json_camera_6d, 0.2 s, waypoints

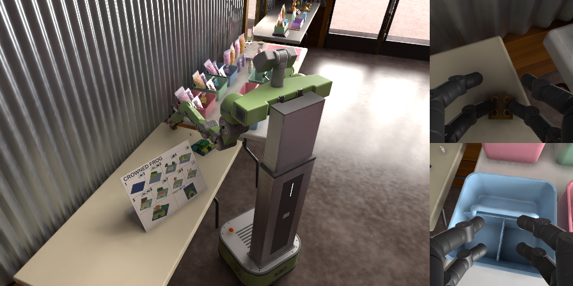R 305 -334 2185, -64 53 56, 19 -59 78, 36, tips 18 -26 147, 18 26 147, -18 26 147, -18 -26 147. L -296 -139 2224, -47 36 81, 68 -44 59, 43, tips 18 29 146, 18 -29 147, -18 -18 145, -18 17 145. Base. Camera 1279, 1 -80 -60
{"right": {"position": [0.305, -0.334, 2.185], "rotation": [-0.745, -0.607, -0.277, 0.191, -0.591, 0.783], "gripper": 0.036, "thumb": [0.018, -0.026, 0.147], "index": [0.018, 0.026, 0.147], "middle": [-0.018, 0.026, 0.147], "ring": [-0.018, -0.026, 0.147]}, "left": {"position": [-0.296, -0.139, 2.224], "rotation": [-0.565, -0.824, 0.035, 0.678, -0.440, 0.589], "gripper": 0.043, "thumb": [0.018, 0.029, 0.146], "index": [0.018, -0.029, 0.147], "middle": [-0.018, -0.018, 0.145], "ring": [-0.018, 0.017, 0.145]}, "base": [0.000, 0.000, 0.000]}

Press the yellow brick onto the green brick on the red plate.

{"right": {"position": [0.305, -0.334, 2.185], "rotation": [-0.745, -0.607, -0.277, 0.191, -0.591, 0.783], "gripper": 0.037, "thumb": [0.018, -0.026, 0.147], "index": [0.018, 0.026, 0.147], "middle": [-0.018, 0.026, 0.147], "ring": [-0.018, -0.027, 0.147]}, "left": {"position": [-0.294, -0.141, 2.220], "rotation": [-0.565, -0.824, 0.035, 0.678, -0.440, 0.589], "gripper": 0.043, "thumb": [0.018, 0.030, 0.147], "index": [0.018, -0.030, 0.147], "middle": [-0.018, -0.003, 0.139], "ring": [-0.018, 0.002, 0.139]}, "base": [0.000, 0.000, 0.000]}
